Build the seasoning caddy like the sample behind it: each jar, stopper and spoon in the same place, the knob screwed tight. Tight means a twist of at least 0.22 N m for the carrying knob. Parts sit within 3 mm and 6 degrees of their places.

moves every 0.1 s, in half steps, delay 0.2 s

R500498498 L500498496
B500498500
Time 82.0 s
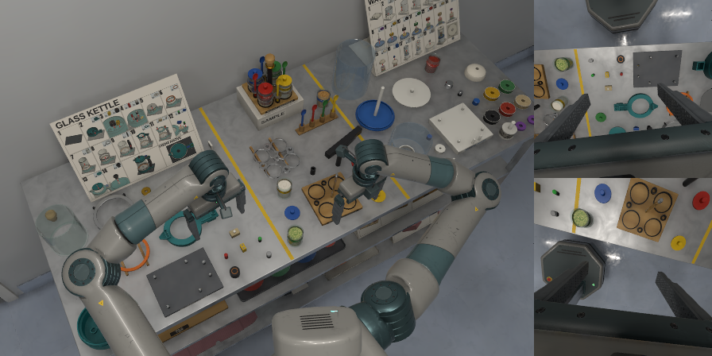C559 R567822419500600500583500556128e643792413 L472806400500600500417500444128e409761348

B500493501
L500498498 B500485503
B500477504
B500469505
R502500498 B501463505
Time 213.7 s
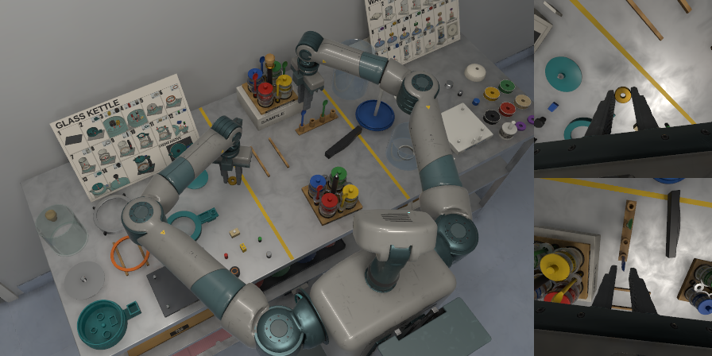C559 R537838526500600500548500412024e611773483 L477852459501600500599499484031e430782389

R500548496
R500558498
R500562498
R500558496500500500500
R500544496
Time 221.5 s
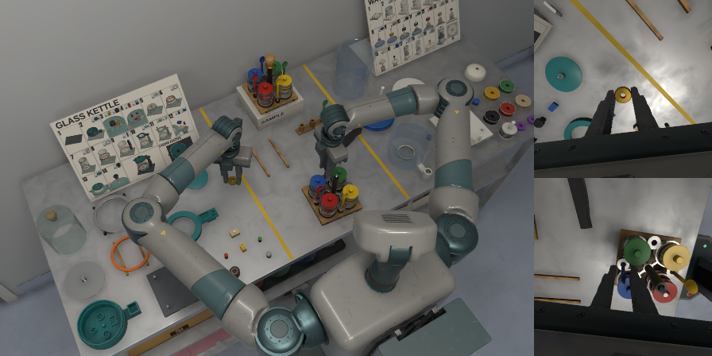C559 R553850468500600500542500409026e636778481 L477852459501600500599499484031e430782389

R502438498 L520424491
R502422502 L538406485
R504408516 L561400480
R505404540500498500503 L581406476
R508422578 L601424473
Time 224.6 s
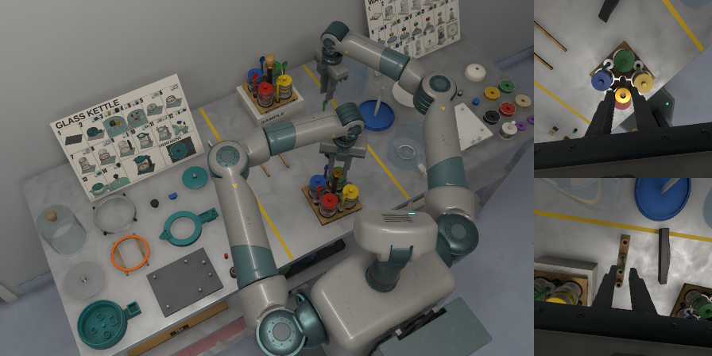C559 R556838536500600500548500412024e623774483 L559833455500600500599499484031e481768421

L500512498
L500510498
L500510496
L500510496
L500510496
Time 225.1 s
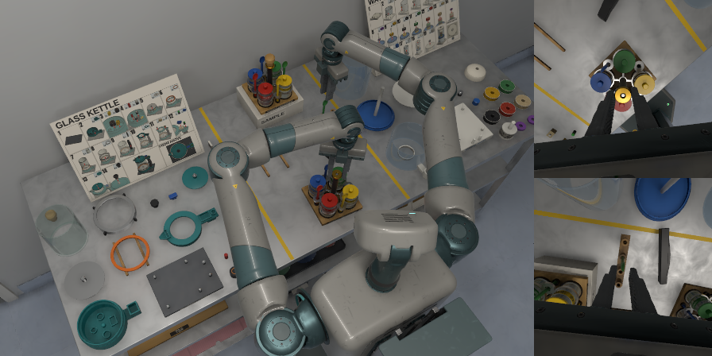C559 R556838536500600500548500412024e623774483 L559836455500600500599499484031e481769421

L500510496
L498510496
L498512496
L498512498
L500508498
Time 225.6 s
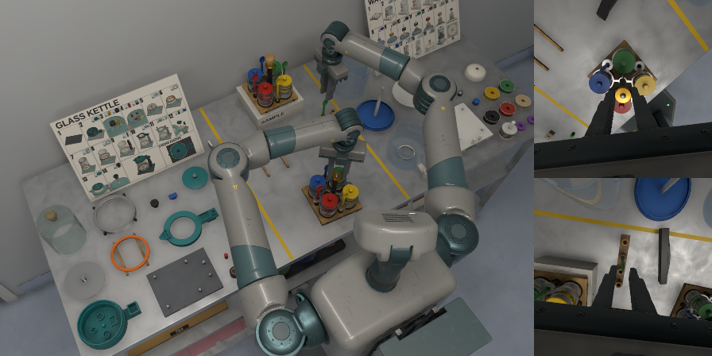C559 R556838536500600500548500412024e623774483 L559838455500600500599499484031e481771421

hold
hold
L500498498
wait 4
R498510498 L498498498500500500515
R498526498 L498498498500500500513
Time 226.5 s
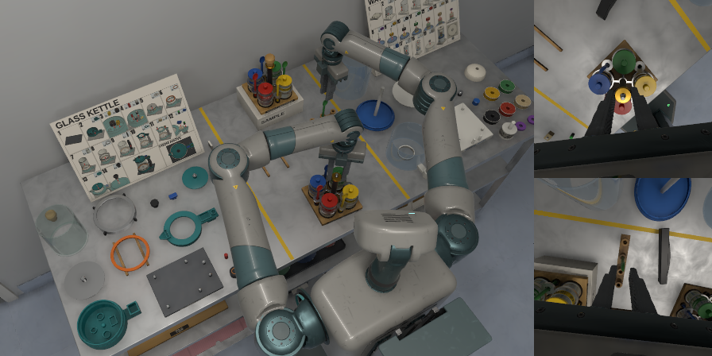C559 R556838536500600500548500412024e623774483 L559839455500600500599500484031e481771421

R498548496
R498558496
R500562496 L500498496
R500558498 L500498496
R500544498
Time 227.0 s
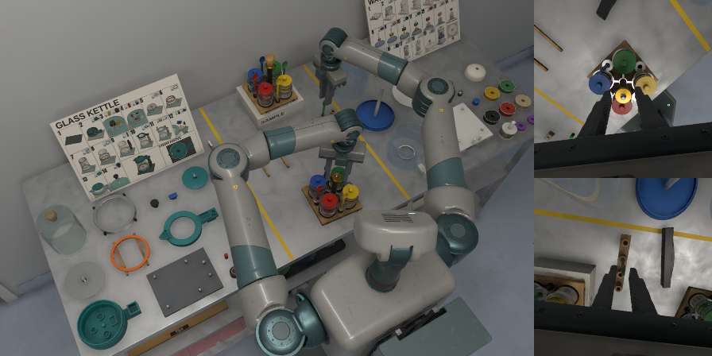C559 R556847536500600500548500412024e623779483 L559839455500600499599500484044e481772421

R500526498 L500496498
L500486498
R500502496500500500476 L498470496500498500500
R500498496 L488448490500492500500
L472434485500484500500
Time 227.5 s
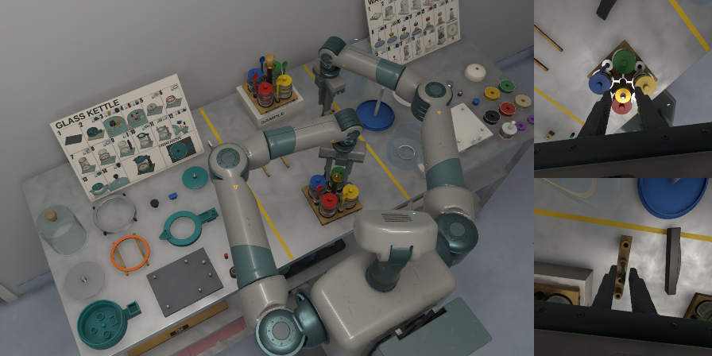C559 R556853536500600500548500412024e623782483 L559837455500600499599500484044e481771421

L443442478500476500500
L419462470500472500500
L403494469500470500500
L405516473500472500500
L421524478500476500500
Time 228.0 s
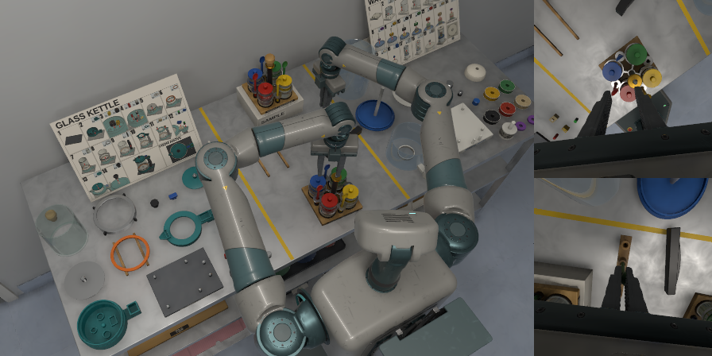C559 R556853536500600500548500412007e623782483 L546829450501600500600499502044e470765416

R500494498 L443522484500482500500
R500480498 L468514489
R500462498
R500444496
R498434492
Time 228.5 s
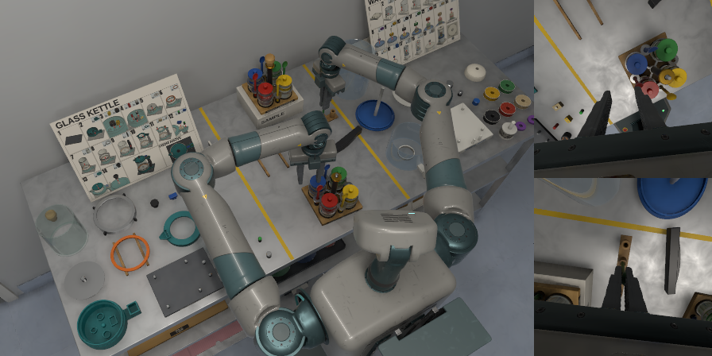C559 R556851536500600500548500412007e623781483 L536832448501600500599499512044e459767411

R489436476500492500500
R477438457500484500500
R466444437500476500500
R462444427500474500500
R464452433500476500500
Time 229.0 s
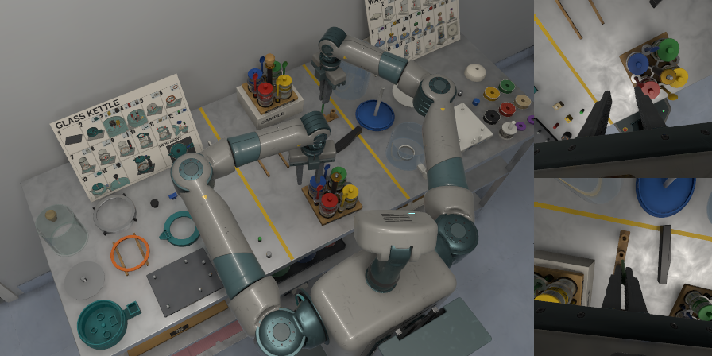C559 R552838530500600500555500417007e624775483 L536832448501600500599499512044e459767411

R472462447500480500500
R483476466
R491488482
hold
hold
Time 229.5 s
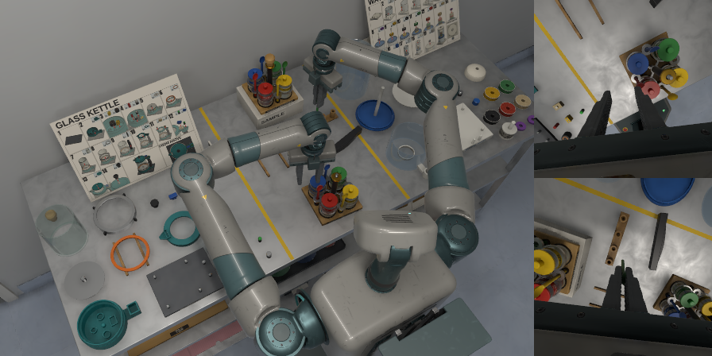C559 R548832522500600500564501423007e624772483 L536832448501600500599499512044e459767412

hold
hold
L498498496
hold
hold
L498498496
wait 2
B499503497
B496511486
B492523471
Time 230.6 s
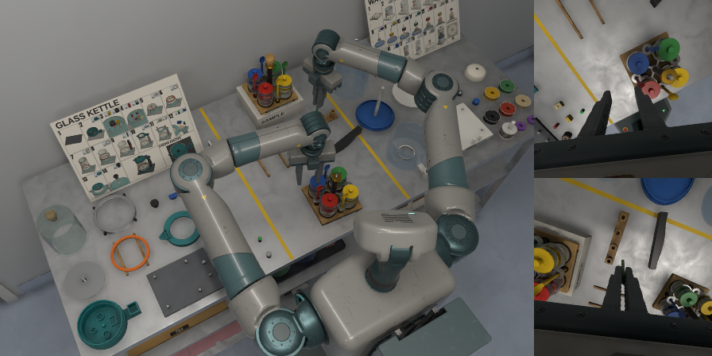C559 R548832522500600500564500423007e624772482 L536832448501600500599499512044e459767411

L498496494500500500500 B488535456
B484545444
B482553435
B481559428
B481561425
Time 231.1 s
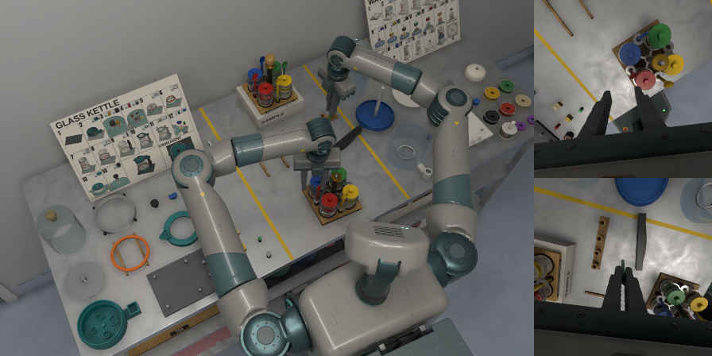C559 R563832511500600500553500415007e634772458 L541832440501600500600499498044e459767414

B481560425
B482556429
B484550437
B486542448
B489531461
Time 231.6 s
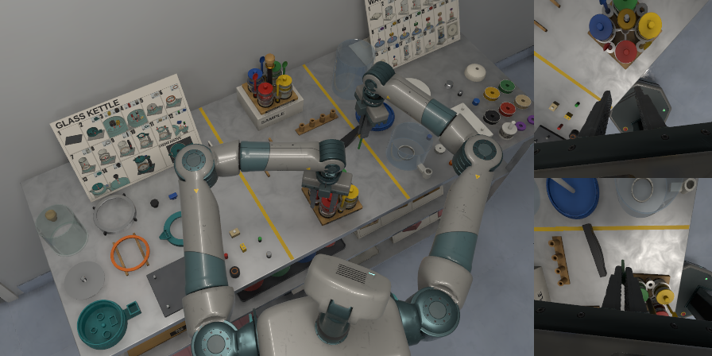C559 R588832483500600501527501404007e641772417 L547832421500600500595500470044e462767420

B493519475
hold
hold
L502500499
hold
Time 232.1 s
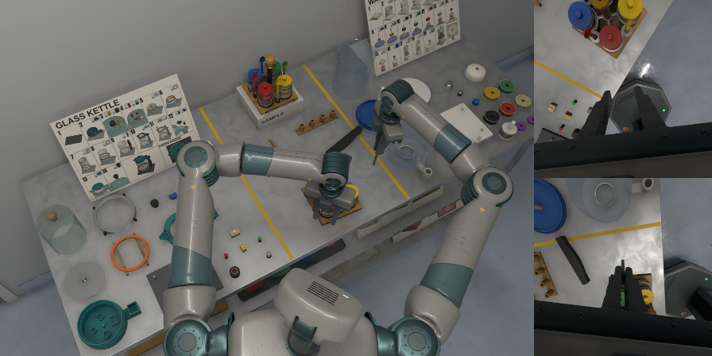C559 R593832475500600501519501402007e641772404 L547832416500600500593499462044e463767421

hold
hold
hold
hold
hold
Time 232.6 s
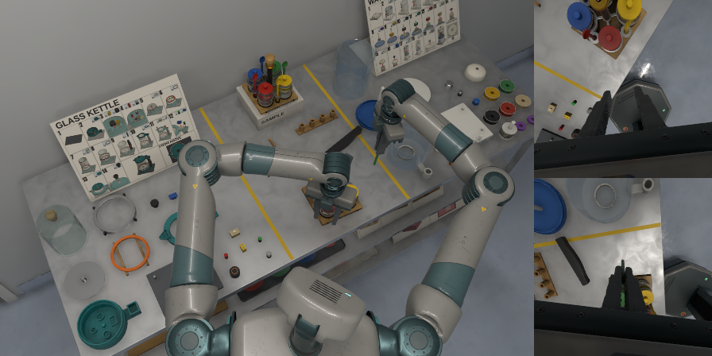C559 R593832475500600500519500402007e641772404 L547832416500600500593499462044e462767421

hold
hold
R484498489500496500500 L478492502
R468502477500490500500 L456486508500498500500
R442506460500484500500 L423476515500494500500
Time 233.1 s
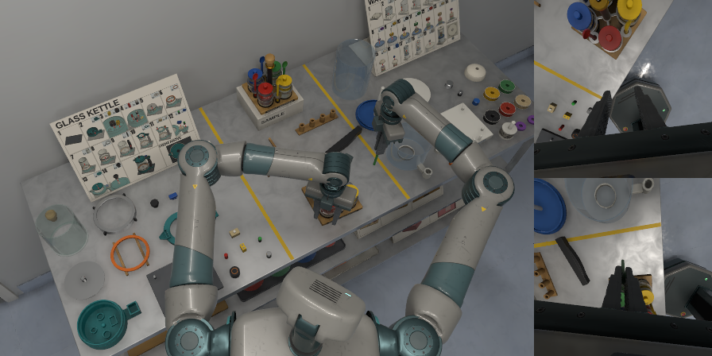C559 R593832475500600500519500402007e641772404 L547832416500600499593500462044e462767421

R423510448500478500500 L397470519500490500500
R412518441500474500500 L376468522500488500500
R412526441500472500500 L365468524500486500500
R427530450498476501500 L361470524500486500500
R445526463498482501500 L361470524500484500500
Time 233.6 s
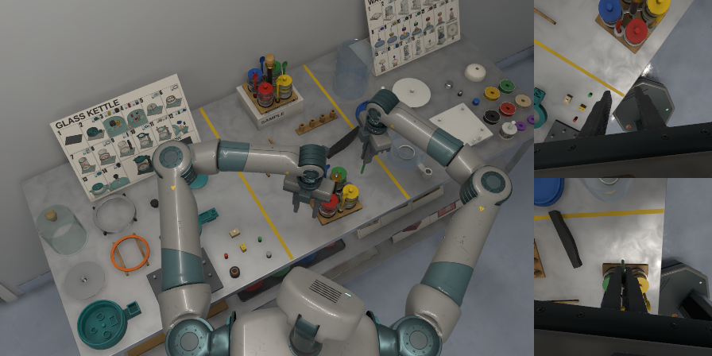C559 R577836464500600501536501407007e640774405 L524827421501600500595499469044e442765418

R468518477 L360474522500484500500
L359476521499484503500
L358480519499486503500
L360482518499486503500
L359484516500486500500e390502432
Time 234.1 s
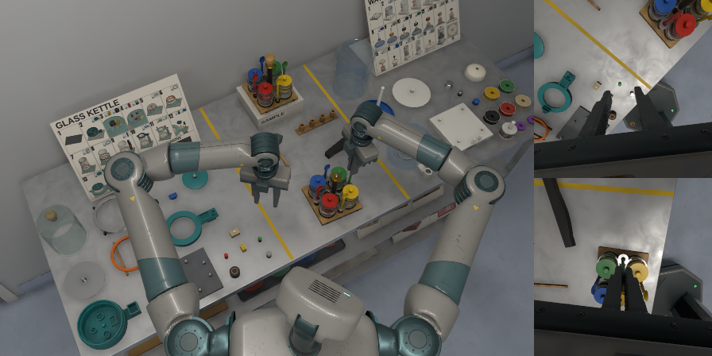C559 R572839461500600500541500409007e638776406 L499822426501600500598499479044e415765409

L359486516500484500500
L357486517500484500500
L357488517499484503500
L359490516499486503500
L359490516501486502500
